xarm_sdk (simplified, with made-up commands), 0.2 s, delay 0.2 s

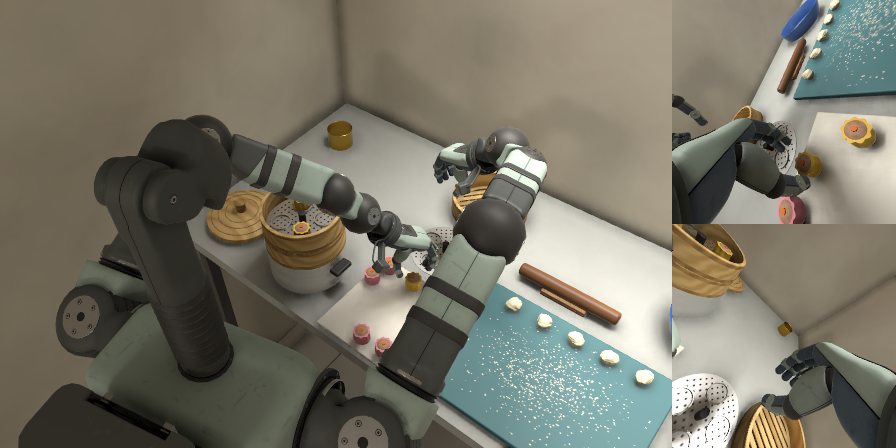R 661 -99 159, 6 12 -99, 50 86 13, 30, tips 12 18 104, 18 60 105, 3 61 105, -11 61 102. L 515 -87 62, -1 0 -100, -73 68 0, 44, tips 13 -11 105, 20 -67 105, 5 -68 105, -8 -34 55. Base. Camera -239 -384 1022, 60 36 -72, 45 -89 -7
right.set_servo_cartesian([661.4, -99.4, 159.5, 172.3, -0.2, 149.8])
right.set_gripper_position(316)
right.move_thumb(12.3, 17.9, 104.4)
right.move_index(17.9, 60.1, 105.5)
right.move_middle(3.4, 60.7, 105.2)
right.move_ring(-11.0, 60.9, 102.0)
left.set_servo_cartesian([515.3, -87.0, 61.9, 179.7, -0.2, -133.0])
left.set_gripper_position(464)
left.move_thumb(12.7, -10.9, 104.6)
left.move_index(20.1, -67.4, 104.9)
left.move_middle(5.3, -67.6, 105.2)
left.move_ring(-8.0, -33.9, 55.1)
base.move(0.0, 0.0, 0.0)

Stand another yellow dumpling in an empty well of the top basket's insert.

right.set_servo_cartesian([661.5, -99.5, 159.4, 172.4, -0.2, 149.8])
right.set_gripper_position(317)
right.move_thumb(12.4, 17.7, 104.4)
right.move_index(17.9, 60.2, 105.4)
right.move_middle(3.4, 60.7, 105.1)
right.move_ring(-10.9, 60.6, 102.0)
left.set_servo_cartesian([514.3, -87.8, 42.4, 179.7, -0.2, -133.0])
left.set_gripper_position(354)
left.move_thumb(12.7, -16.9, 104.6)
left.move_index(20.1, -62.4, 104.9)
left.move_middle(5.3, -62.6, 105.2)
left.move_ring(-8.1, -33.7, 54.8)
base.move(-0.1, -0.2, 0.0)
